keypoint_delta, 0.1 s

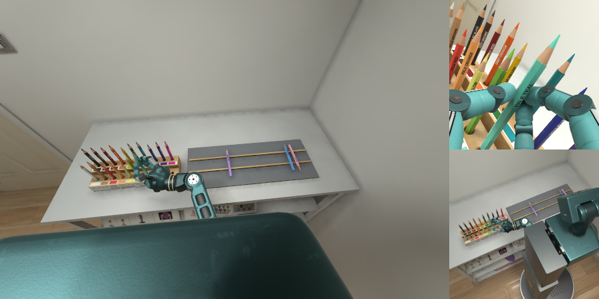R -334 571 382, -78 0 63, 63 0 78, 8, tips 0 -19 152, 8 4 152, -8 4 152. Base. Head 85 52. Camera 717, 0 79 62, 100 0 0

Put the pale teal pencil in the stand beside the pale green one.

R500504500505500506495500494t500506497i498499499m504498498 B500500500 E500500
